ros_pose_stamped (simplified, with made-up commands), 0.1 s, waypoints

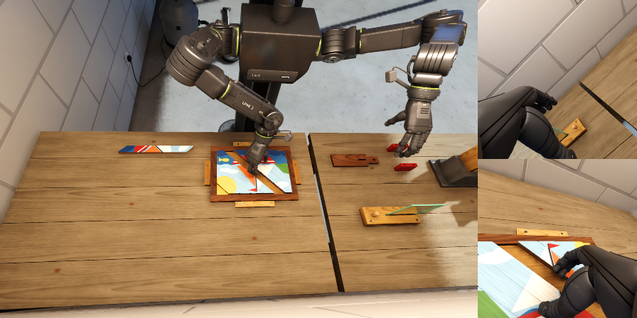R 461 -42 45, 1 26 -97, 76 -63 -16, 47, tips 13 9 105, 20 69 105, 5 68 105, -8 34 55, -18 33 50. L 502 279 312, 0 0 -100, -100 0 0, 81, tips 13 10 103, 18 -89 104, 3 -90 105, -11 -90 102, -24 -88 86. Base. Camera 863 -179 826, -48 6 -87, 0 100 7
right_pose: {position: {x: 0.4611, y: -0.0419, z: 0.0452}, orientation: {x: -0.901, y: -0.413, z: -0.059, w: 0.118}}
right_gripper: {position: 0.0468}
right_thumb: {thumb_x: 0.0128, thumb_y: 0.0094, thumb_z: 0.1045}
right_index: {index_x: 0.0196, index_y: 0.0690, index_z: 0.1054}
right_middle: {middle_x: 0.0051, middle_y: 0.0684, middle_z: 0.1052}
right_ring: {ring_x: -0.0080, ring_y: 0.0342, ring_z: 0.0553}
right_little: {little_x: -0.0179, little_y: 0.0329, little_z: 0.0502}
left_pose: {position: {x: 0.5017, y: 0.2793, z: 0.3119}, orientation: {x: 0.707, y: -0.707, z: -0.001, w: 0.001}}
left_gripper: {position: 0.0806}
left_thumb: {thumb_x: 0.0127, thumb_y: 0.0104, thumb_z: 0.1033}
left_index: {index_x: 0.0177, index_y: -0.0890, index_z: 0.1043}
left_middle: {middle_x: 0.0034, middle_y: -0.0895, middle_z: 0.1052}
left_ring: {ring_x: -0.0105, ring_y: -0.0901, ring_z: 0.1021}
left_little: {little_x: -0.0237, little_y: -0.0879, little_z: 0.0857}
base: {forward: 0.0000, left: 0.0000, turn_left: 0.000}

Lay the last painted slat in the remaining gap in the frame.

right_pose: {position: {x: 0.4603, y: -0.0593, z: 0.0667}, orientation: {x: -0.902, y: -0.412, z: -0.059, w: 0.118}}
right_gripper: {position: 0.0476}
right_thumb: {thumb_x: 0.0124, thumb_y: 0.0096, thumb_z: 0.1045}
right_index: {index_x: 0.0196, index_y: 0.0692, index_z: 0.1054}
right_middle: {middle_x: 0.0050, middle_y: 0.0695, middle_z: 0.1053}
right_little: {little_x: -0.0172, little_y: 0.0322, little_z: 0.0493}
left_pose: {position: {x: 0.5013, y: 0.2790, z: 0.3121}, orientation: {x: 0.707, y: -0.707, z: 0.000, w: 0.000}}
base: {forward: -0.0003, left: 0.0003, turn_left: 0.001}
